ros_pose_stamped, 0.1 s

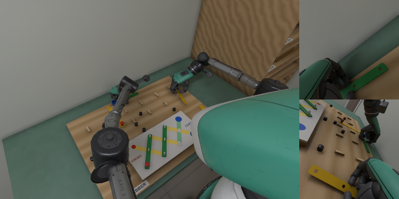R 577 -321 810, -4 17 -98, 36 92 15, 5, tips 17 31 106, 18 58 107, 7 44 73, -10 40 65, -21 39 58. L 704 -60 805, 0 0 -100, -100 1 0, 6, tips 18 -31 107, 18 -60 108, 7 -44 73, -10 -40 65, -21 -39 59. Base. Camera 109 220 1502, 54 -41 -73, -59 -81 2
right_pose: {position: {x: 0.5768, y: -0.3210, z: 0.8099}, orientation: {x: -0.180, y: -0.980, z: -0.082, w: 0.034}}
right_gripper: {position: 0.0053}
right_thumb: {thumb_x: 0.0174, thumb_y: 0.0306, thumb_z: 0.1065}
right_index: {index_x: 0.0185, index_y: 0.0579, index_z: 0.1070}
right_middle: {middle_x: 0.0066, middle_y: 0.0439, middle_z: 0.0730}
right_ring: {ring_x: -0.0100, ring_y: 0.0403, ring_z: 0.0646}
right_little: {little_x: -0.0213, little_y: 0.0389, little_z: 0.0585}
left_pose: {position: {x: 0.7035, y: -0.0599, z: 0.8047}, orientation: {x: -0.705, y: 0.709, z: 0.001, w: 0.001}}
left_gripper: {position: 0.0060}
left_thumb: {thumb_x: 0.0175, thumb_y: -0.0309, thumb_z: 0.1066}
left_index: {index_x: 0.0183, index_y: -0.0597, index_z: 0.1075}
left_middle: {middle_x: 0.0067, middle_y: -0.0439, middle_z: 0.0733}
left_ring: {ring_x: -0.0097, ring_y: -0.0404, ring_z: 0.0654}
left_little: {little_x: -0.0212, little_y: -0.0389, little_z: 0.0589}
base: {forward: 0.0000, left: 0.0000, turn_left: 0.000}

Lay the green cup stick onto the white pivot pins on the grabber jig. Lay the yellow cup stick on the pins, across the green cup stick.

right_pose: {position: {x: 0.5774, y: -0.3210, z: 0.8097}, orientation: {x: -0.180, y: -0.980, z: -0.082, w: 0.034}}
right_gripper: {position: 0.0000}
right_thumb: {thumb_x: 0.0180, thumb_y: 0.0362, thumb_z: 0.1043}
right_index: {index_x: 0.0192, index_y: 0.0541, index_z: 0.1055}
right_middle: {middle_x: 0.0066, middle_y: 0.0439, middle_z: 0.0700}
right_ring: {ring_x: -0.0100, ring_y: 0.0403, ring_z: 0.0618}
right_little: {little_x: -0.0205, little_y: 0.0399, little_z: 0.0561}
left_pose: {position: {x: 0.6931, y: -0.0640, z: 0.8108}, orientation: {x: -0.678, y: 0.735, z: 0.001, w: 0.001}}
left_gripper: {position: 0.0000}
left_thumb: {thumb_x: 0.0183, thumb_y: -0.0362, thumb_z: 0.1038}
left_index: {index_x: 0.0190, index_y: -0.0536, index_z: 0.1054}
left_middle: {middle_x: 0.0067, middle_y: -0.0439, middle_z: 0.0703}
left_ring: {ring_x: -0.0097, ring_y: -0.0404, ring_z: 0.0629}
left_little: {little_x: -0.0206, little_y: -0.0389, little_z: 0.0564}
base: {forward: 0.0001, left: -0.0001, turn_left: 0.000}
